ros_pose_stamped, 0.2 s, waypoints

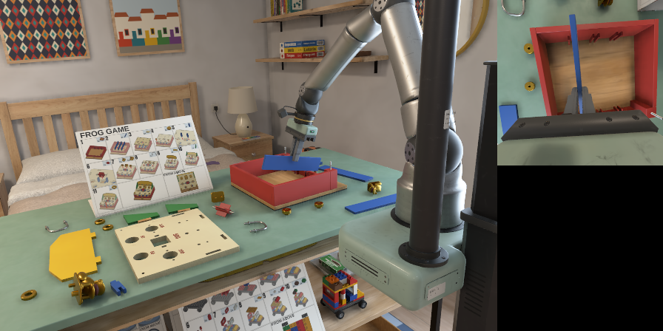R 541 37 135, 13 23 -96, 99 0 14, 7. Base. Camera -510 736 502, 86 -43 -29, -46 -88 -7
pose: {position: {x: 0.5414, y: 0.0367, z: 0.1352}, orientation: {x: -0.694, y: -0.707, z: -0.130, w: 0.035}}
gripper: {position: 0.0070}
base: {forward: 0.0000, left: 0.0000, turn_left: 0.000}

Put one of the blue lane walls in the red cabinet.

pose: {position: {x: 0.5413, y: 0.0368, z: 0.1302}, orientation: {x: -0.694, y: -0.707, z: -0.130, w: 0.033}}
gripper: {position: 0.0000}
